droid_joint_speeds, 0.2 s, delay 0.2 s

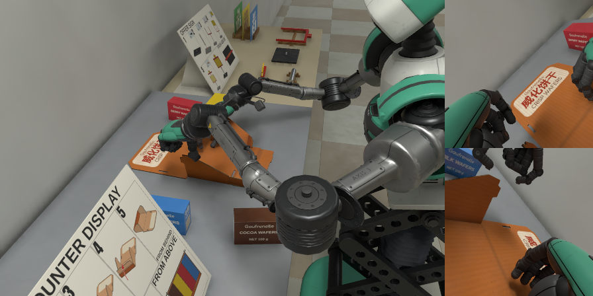R joints 40 32 -34 107 45 -57 0, 571 -66 23, 21 17 -96, 74 62 27, 28, tips 16 26 124, 21 68 125, 4 69 125, -12 68 121, -28 71 109. L joints 86 52 -77 106 63 -50 36, 589 100 98, 8 -19 -98, -90 41 -16, 29, tips 16 -16 107, 16 -77 108, 6 -44 74, -10 -41 66, -21 -39 60. Torso joints 189. Base. Camera 271 911 683, 21 -81 -55, -97 -24 -1

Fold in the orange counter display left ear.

[0.00, 0.00, 0.00, 0.00, 0.00, 0.00, 0.00, 0.57, 0.000, 0.000, 0.000, 0.000, 0.000, 0.000, 0.000, 0.000, 0.000, 0.000, 0.000, 0.000, 0.000, 0.000, 0.000, -0.39, 0.67, 0.01, 1.00, -0.51, 0.56, -0.04, 0.70, 0.000, 0.000, 0.000, 0.000, 0.000, 0.000, 0.000, 0.000, 0.000, 0.000, 0.000, 0.000, 0.000, 0.000, 0.000, 0.000, 0.000, 0.000, 0.00]
